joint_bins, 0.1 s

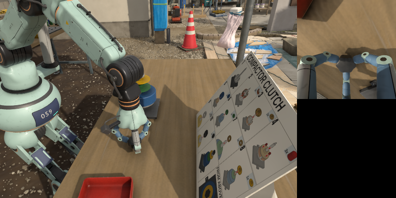R joints 9 43 74 2 53 -139, 576 -99 22, 0 0 -100, -63 77 0, 36, tips 0 -28 132, 22 13 131, -22 12 132. Torso joints 216. Base. Camera 838 -500 480, -38 76 -52, 91 41 -6

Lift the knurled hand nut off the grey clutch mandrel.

128 129 128 128 126 128 38 128 126 129 130 130 130 126 130 130 128 128 128 128
